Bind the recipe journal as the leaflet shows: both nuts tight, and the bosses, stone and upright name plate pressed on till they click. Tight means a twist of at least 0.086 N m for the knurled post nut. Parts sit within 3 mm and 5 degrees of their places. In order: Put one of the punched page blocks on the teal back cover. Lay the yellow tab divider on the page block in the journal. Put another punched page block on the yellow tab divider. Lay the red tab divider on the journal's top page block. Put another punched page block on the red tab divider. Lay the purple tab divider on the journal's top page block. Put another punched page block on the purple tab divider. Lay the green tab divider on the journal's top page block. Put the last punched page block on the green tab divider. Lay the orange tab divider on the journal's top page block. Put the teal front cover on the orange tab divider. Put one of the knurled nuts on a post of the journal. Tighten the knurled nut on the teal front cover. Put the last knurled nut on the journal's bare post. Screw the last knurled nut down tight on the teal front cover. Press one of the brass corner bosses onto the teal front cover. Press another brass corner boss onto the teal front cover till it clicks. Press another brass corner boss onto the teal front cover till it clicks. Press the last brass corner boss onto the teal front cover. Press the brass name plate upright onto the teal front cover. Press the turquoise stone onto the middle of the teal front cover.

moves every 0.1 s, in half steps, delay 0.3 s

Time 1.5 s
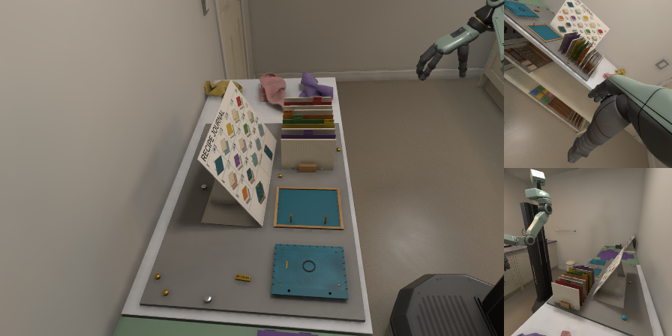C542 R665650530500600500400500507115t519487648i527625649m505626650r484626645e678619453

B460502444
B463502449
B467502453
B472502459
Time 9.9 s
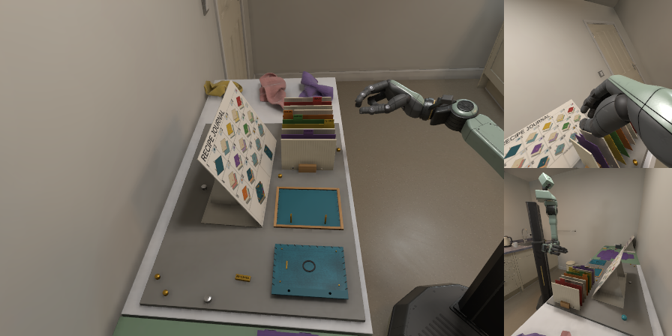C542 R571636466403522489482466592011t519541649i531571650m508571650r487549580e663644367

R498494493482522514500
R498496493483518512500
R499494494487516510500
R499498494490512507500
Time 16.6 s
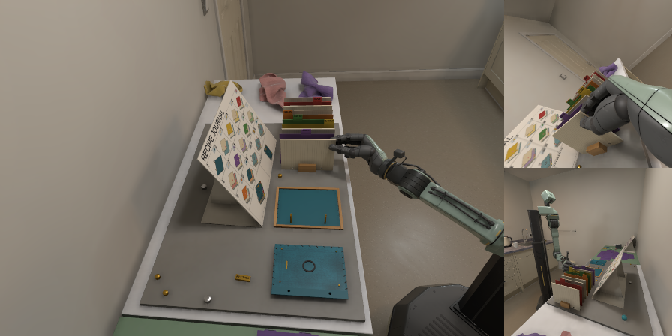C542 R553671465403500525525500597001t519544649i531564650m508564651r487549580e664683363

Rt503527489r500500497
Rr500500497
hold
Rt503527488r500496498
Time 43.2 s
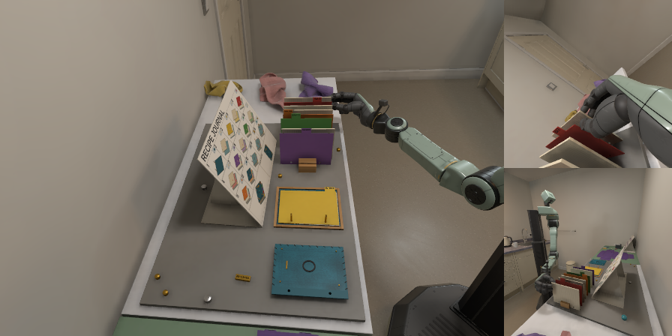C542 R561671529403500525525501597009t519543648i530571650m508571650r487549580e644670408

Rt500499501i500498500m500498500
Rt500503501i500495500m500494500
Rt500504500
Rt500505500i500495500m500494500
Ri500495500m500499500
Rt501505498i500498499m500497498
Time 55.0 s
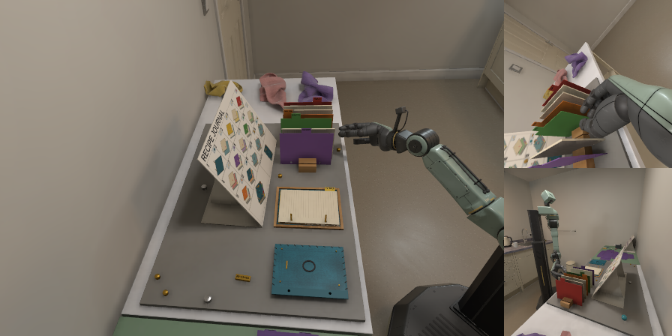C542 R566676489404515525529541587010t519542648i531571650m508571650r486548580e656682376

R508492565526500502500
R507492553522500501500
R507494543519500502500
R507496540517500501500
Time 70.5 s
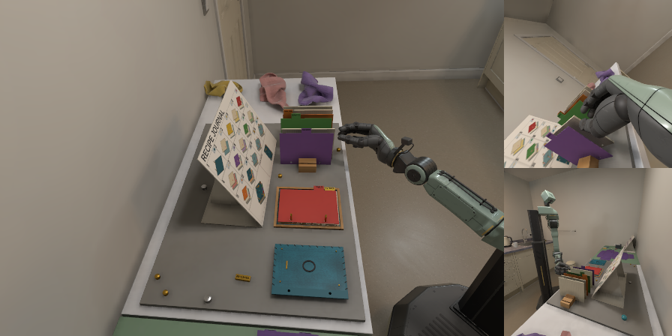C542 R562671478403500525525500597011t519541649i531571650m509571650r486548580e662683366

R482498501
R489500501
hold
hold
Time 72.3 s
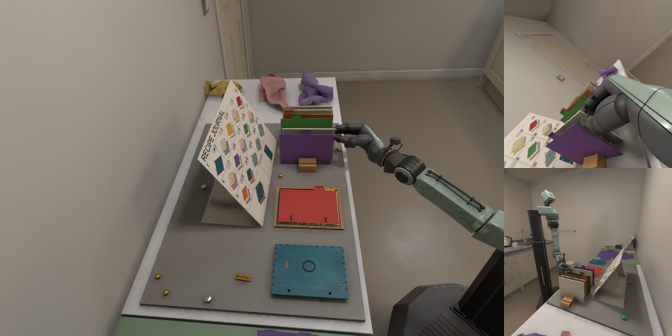C542 R555671479403500525525501597000t519548648i530565649m507565649r486548576e658683370

Rr500497498
hold
hold
hold
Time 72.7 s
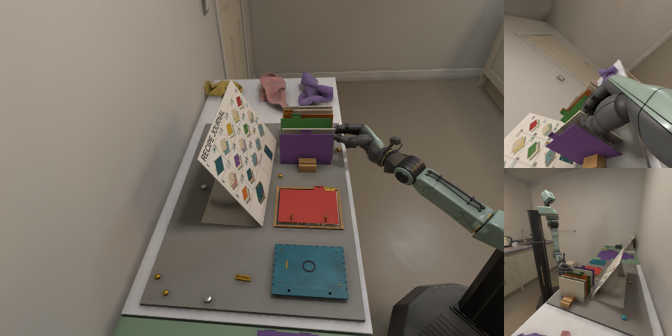C542 R555671479403500525525501597000t519547648i530564650m508565649r486548572e658683370

hold
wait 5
R500478500
R500452500
R500436500
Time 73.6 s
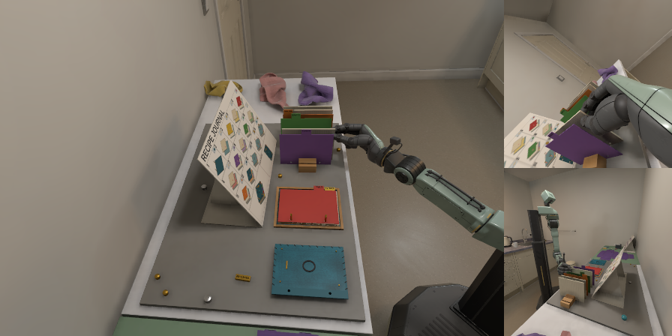C542 R555671479403500525525501597000t519547648i530564650m508565649r487545571e658683370

R501430506499500502500
R502420517493500502500
R502410527488498503500
R503402532484498505500
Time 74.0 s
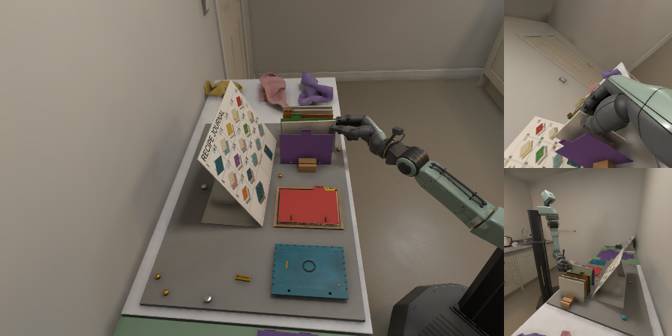C542 R555661479403501525525501597000t519547648i530565650m508564649r487545571e657683371

R504402531479498504500
R503404522474498505500
R503410510470496507500
R498434486467496507500
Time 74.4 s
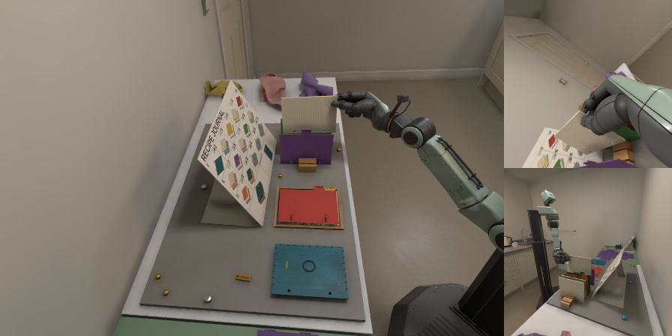C542 R556640485403500524524512596000t519547648i530565650m508564649r487545571e651681379

R495466464467496507500
R493500444467496507500
R491528430465496506500
R489550426465496506500
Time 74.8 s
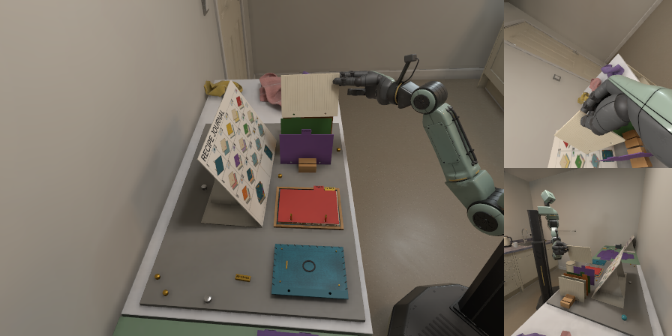C542 R556624485402501521520536591000t519547648i530565650m508564649r487545571e643676392

R489566426468496506500
R491576430468496506500
R491582433468496506500
R493584437468496506500
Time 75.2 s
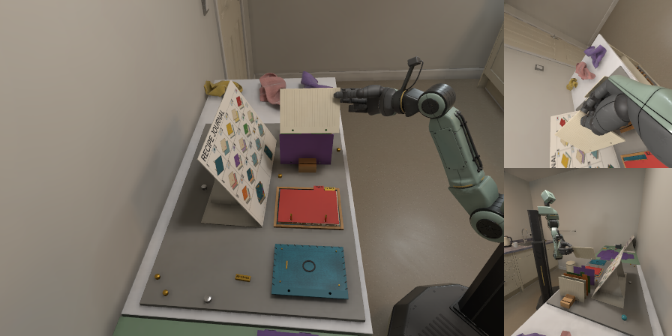C542 R554631469402501519516559579000t519547648i530565650m508564649r487545571e643677388

R494586442466498504500
R495588448468498503500
R493590450469496504500
R494588455469496504500
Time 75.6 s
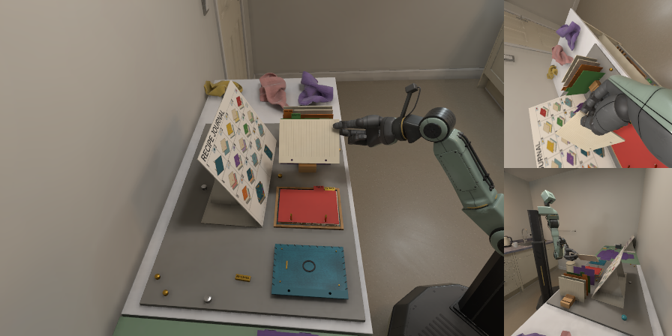C542 R552649455401502517512577562000t519547648i530564650m508564649r487545571e650681376

R496580459472496504500
R498562470478498503500
R497542480485498503500
R499522489
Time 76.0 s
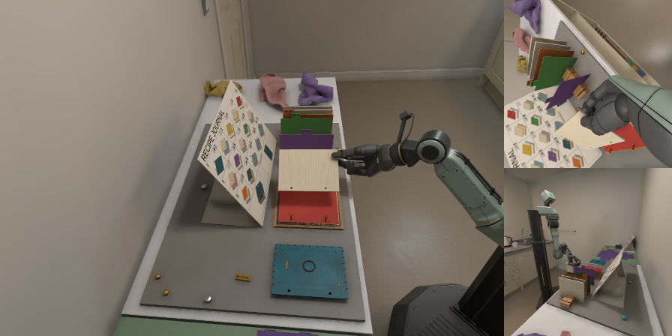C542 R551669444401502515508590542000t519547648i530564650m508564649r487545571e658683368

hold
hold
R500498500498500499500
hold
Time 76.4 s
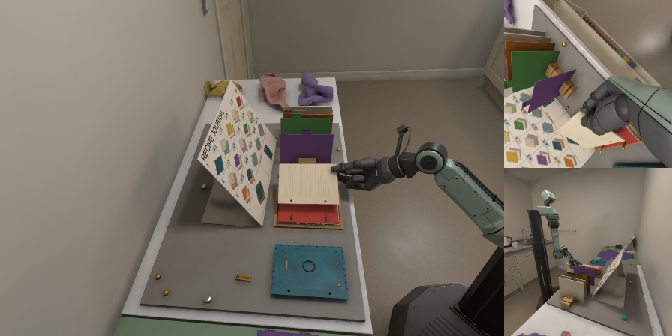C542 R550677440401502514506594534000t519547648i530564650m508564649r487545571e662683364

R500500500
R501502498
R500508490493502502500
R499514479485502503500
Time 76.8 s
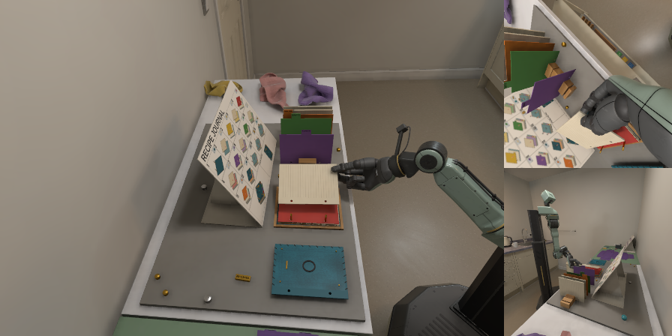C542 R550677440401503514507594533000t519547648i530564650m508564649r487545571e662683365

R499520472481502505500
R499520472481502505500
R500516477486502502500
R499508482492500501500
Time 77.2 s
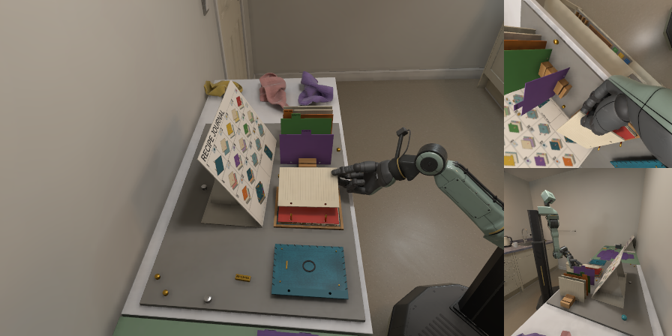C542 R550679437401502515506596526000t519547648i530564650m508564649r487545571e663683364

R498506483494498501500
R498506486
R499508492
R500510497
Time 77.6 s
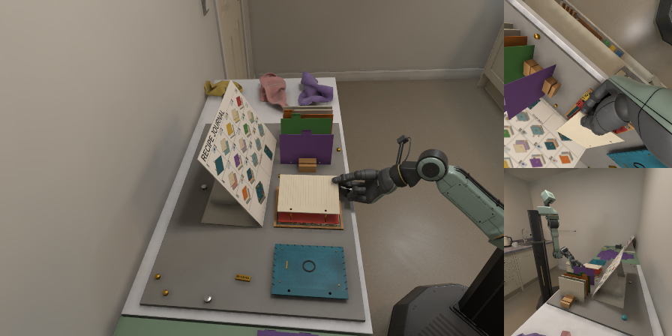C542 R550682432401502516504599517000t519547648i530564650m508564649r487545571e665683362

R500510500502500501500
R500506500504500501500
R501502498511500499500
R500500497514502498500
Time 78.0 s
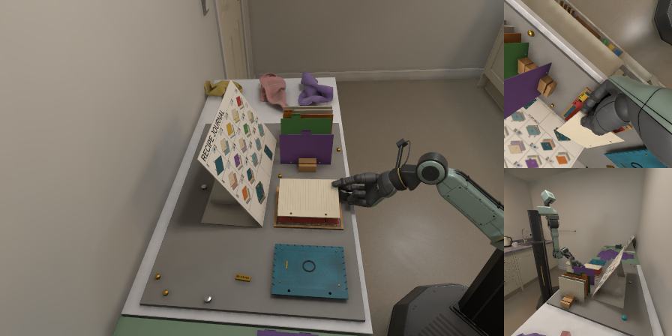C542 R550684431401502515504599516000t519547648i530564650m508564649r487545571e666683361

R501500496514502498500
R500500497513500500500
R501500498507500500500
hold
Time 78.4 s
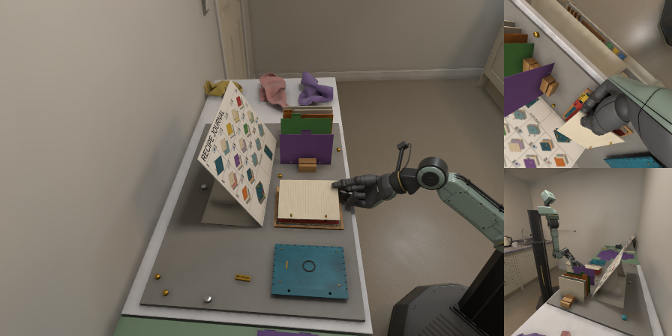C542 R550685430401502516505597524000t520547648i530564650m508564649r487545571e667683360

R500498500
R500498500500500500500
R500500500t503520492i498490496m499491495
Rt501507498i499497499m500497499
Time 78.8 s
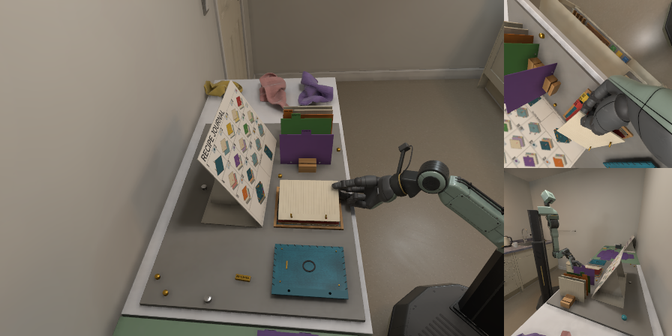C542 R550685430401501516506596529000t520547648i530564650m508564649r487545571e669683359

Rt500499500i500501500m500501500
hold
Ri500501500m500501500
Rt500500499i500501500m500501500
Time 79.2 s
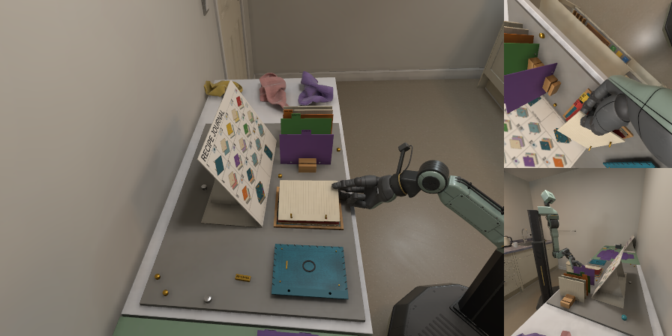C542 R550685430401501516506596529000t519546648i530565650m509564649r487545571e669683359

Rt500498500i500503500m500503500
Rt500497500i500504500m500504500
Rt500497500i500503500
Rt500499500i500501500m500504500
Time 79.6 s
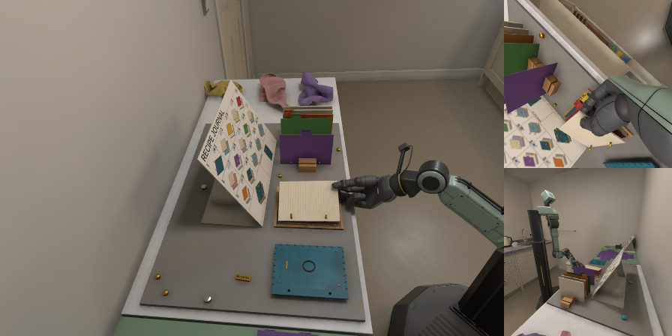C542 R550685430401501516506596529003t519545648i530567650m509566649r487545571e669683359

R500502500500500497500
R503504500497498490500m500504500
R504506501495498484500
R506508499494498475500
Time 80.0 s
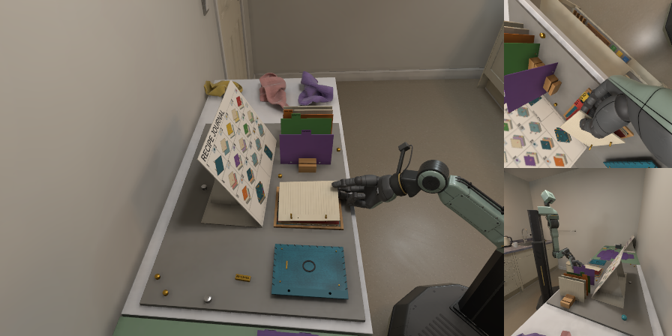C542 R550684430401501516506596529008t519542648i530570650m508568649r487545571e669683359

R506510499493496470500
R506510502492496468500m500504501
R507508500492496468500
R511502499496498476500m500502501
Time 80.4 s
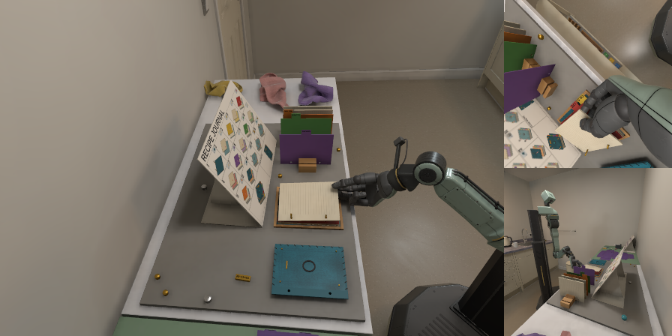C542 R550685430402516514519595526008t519542648i530570650m508568648r487545571e664683362

R520496497497498485500m500499501
R528490496i500499499m500498500
R532490497i500500499r500500501
R521494499i500501500r500501505
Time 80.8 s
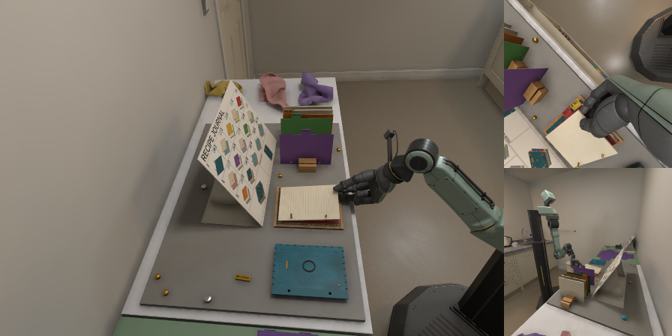C542 R553688430407536511537590522010t519542648i530570650m508572649r487545571e656683368

R506498499t500499500
Ri501501501m500501501r500502505
Rr500502504
R502498501
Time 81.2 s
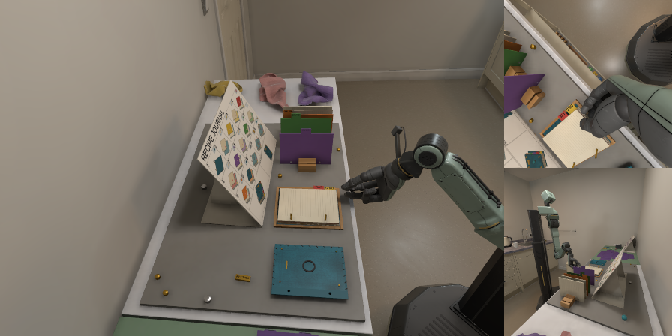C542 R558686429408537510538590522009t519542648i530570650m508570649r487546574e657683368

R507492508507500500500r500501502
R511486516517500501500
R512484524526498502500
R507486530532496502500
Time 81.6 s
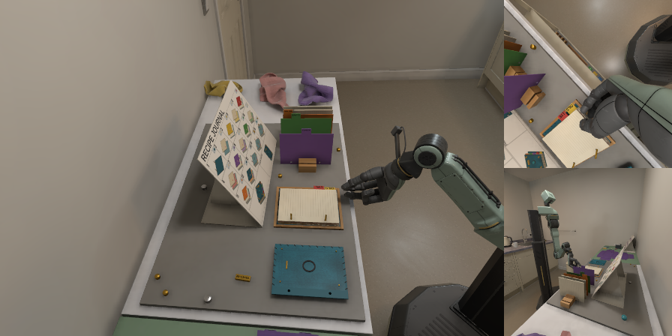C542 R558686429408537510538590522011t519541648i531571650m508571650r487548579e657683368

R503488535534498501500
R502490537536498502500
R502490537536498502500
R503490535535498504500
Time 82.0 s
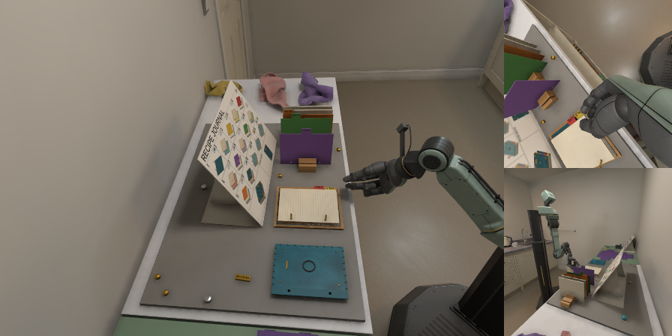C542 R560682436407534515537583541011t519541648i531571650m508571650r487548579e660683365

R503490535535498504500
R503490538536498502500
R503492538536498502500
R503490538538498504500
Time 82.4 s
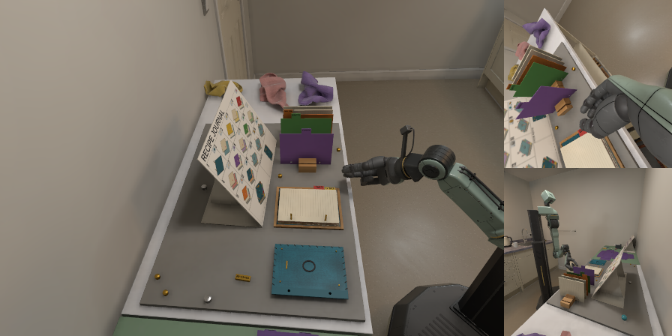C542 R560680444406527521534570563011t519541648i531571650m508571650r487548579e664683362

R503490535538498504500
R505490536535498504500
R505490536535498504500
R505490536536498502500
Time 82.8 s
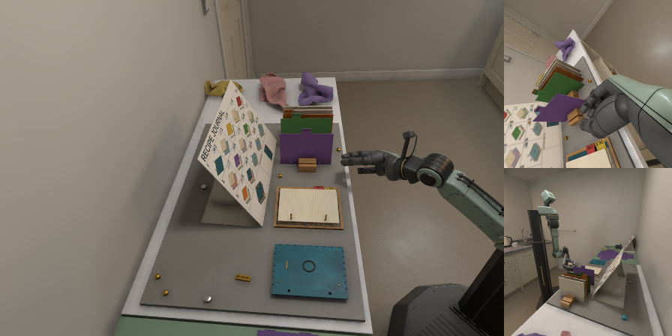C542 R561677453405519525531550581011t519541648i531571650m508571650r487548579e667683359

R505490539536498502500
R505488539535498504500
R505490536533498503500
R502490534530498503500
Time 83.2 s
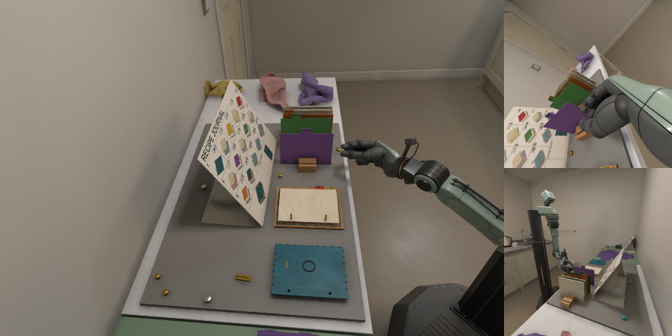C542 R562674461404510526528527592011t519541648i531571650m508571650r487548579e669683358

R499492527523498503500
R499496522514500501500
R500498513507500500500
hold
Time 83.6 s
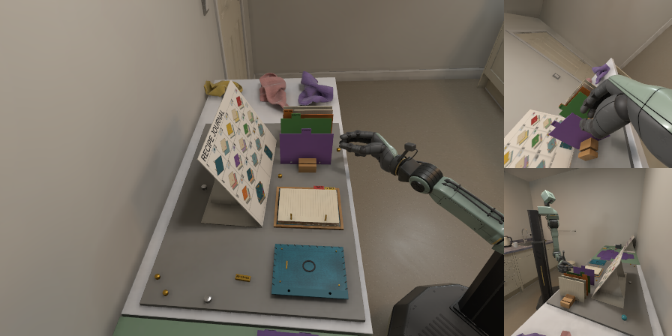C542 R562672468403502525525505597011t519541648i531571650m508571650r487548579e666683360

R500500500
hold
hold
R485500503
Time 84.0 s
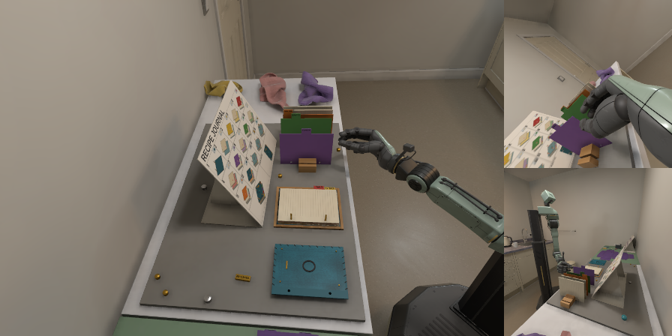C542 R562671470403500525525500597011t519541648i531571650m508571650r487548579e665683362

R470500507
R468498508
R474500505
R479500501
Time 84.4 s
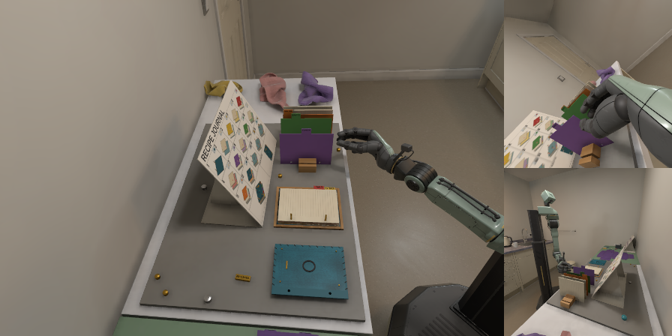C542 R559671471403500525525500597011t519541648i531571650m508571650r487548579e664683363

R482500501
R487500500
hold
hold
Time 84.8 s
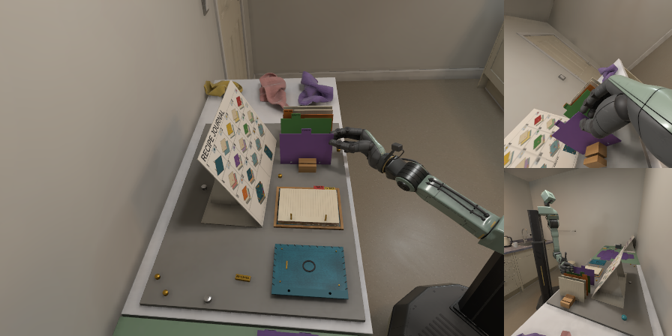C542 R554671472403500525525500597011t519541648i531571650m508571650r487548579e661683366

hold
Rt500502501i500496500m500496500
Rt500503501i500494500m500494500
Rt500504501i500494500
Rt500506500i500494500m500494500
Rt500506500m500495500
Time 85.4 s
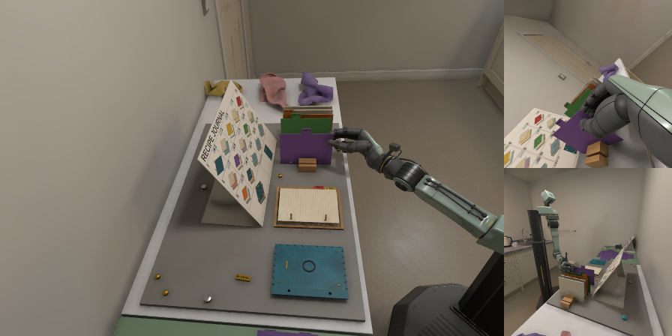C542 R553671472403500525525500597010t519541648i531570650m508571650r487548579e660683367

Rt500506498i499496499m500497499
Rt501514494i498493496m499494496r500501497
Rt503522491i497489495m499491494r500500496
Rt503523490i497489495m499490494
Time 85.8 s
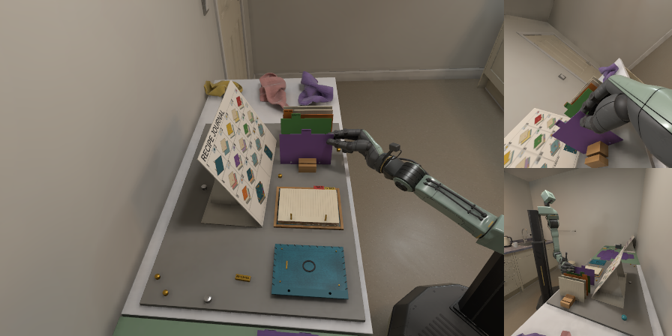C542 R553671472403500525525500597000t519546650i531564651m509564651r487548579e660683367

Rr500498497
Rt503522491r500498497
Rr500498497
Rr500498497
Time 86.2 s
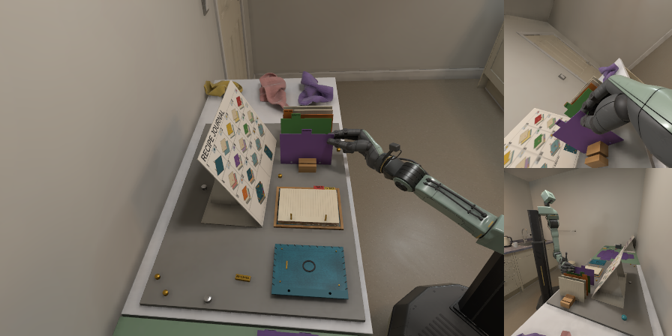C542 R553671472403500525525500597000t519548648i531563650m509563649r487548576e660683367

hold
hold
hold
hold
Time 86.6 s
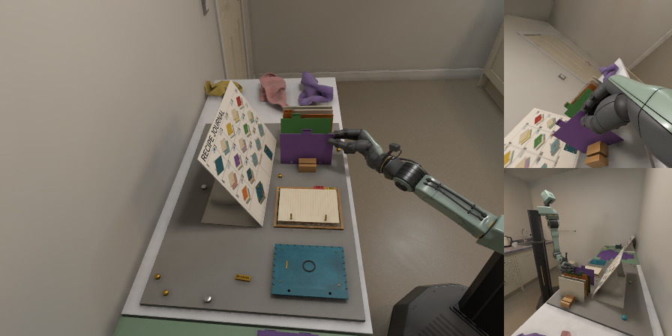C542 R553671472403500525525500597000t519548648i530563650m509563649r487546572e660683367

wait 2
R500476500
R500450500
R500440497497500500500
R500444493492500501500
R499466482479500504500
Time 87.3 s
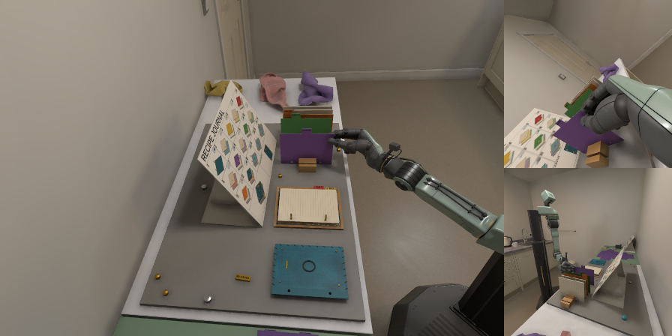C542 R553669472403500525525500597000t519548648i530563650m509563649r487545571e660683367

R498492473471498505500
R497508468468498506500
R498514466465498506500
R497516468462496506500
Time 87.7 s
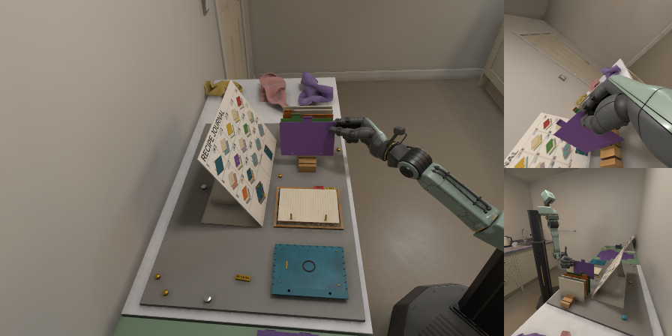C542 R553658470403501525525509596000t519548648i530563650m509563649r487545571e659683368

R497518468464496505500
R497518468465496506500
R499518469465498506500
R499518469464498505500
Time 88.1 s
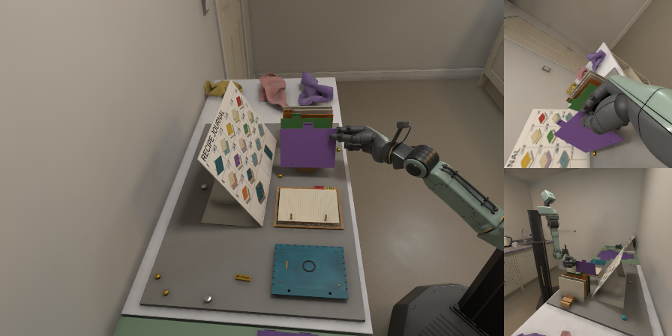C542 R552661463403503523522536591000t519548648i530563650m509563649r487545571e660683366

R497518468464496505500
R497518468465496506500
R497518468465496506500
R497522468464496505500
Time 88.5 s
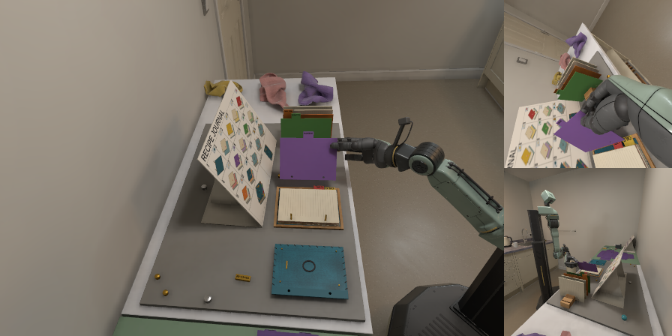C542 R552665455402504520519560578000t519548648i530563650m509563649r487545571e660683366

R497522468464496505500
R499524469466496504500
R499526472469498504500
R498522476476498504500
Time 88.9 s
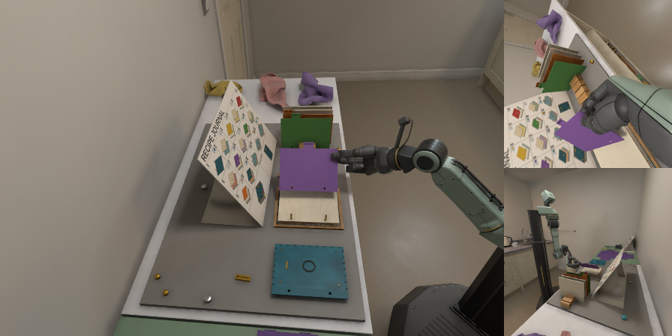C542 R551670448402505517514580559000t519548648i530563650m509563649r487545571e660683366

R498516483483498502500
R500508493
hold
R500500500500498500500
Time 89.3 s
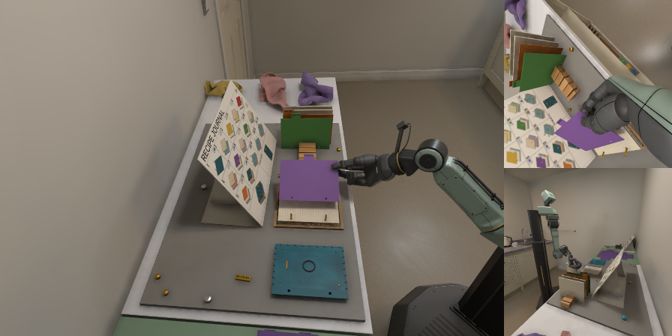C542 R551675441401505514510592539000t519548648i530563650m509563649r487545571e661683365

hold
hold
R497508490492502501500
R497516480482502501500
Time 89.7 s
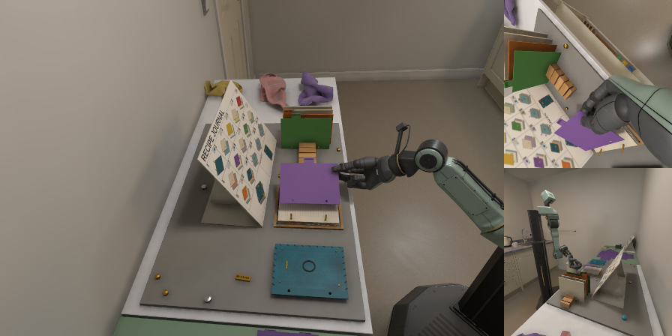C542 R551676440401506513510593536000t519548648i530563650m509563649r487545571e661683365

R498522473477502500500
R496522472479502501500
R497518475483502502500
R497512480487502500500
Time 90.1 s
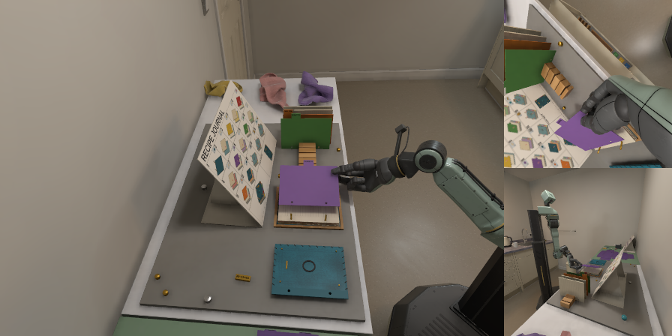C542 R550678438401506514510595529000t519548648i530563650m509563649r487545571e661683365

R498508483493500500500
R498506486
R500508493
R500510497
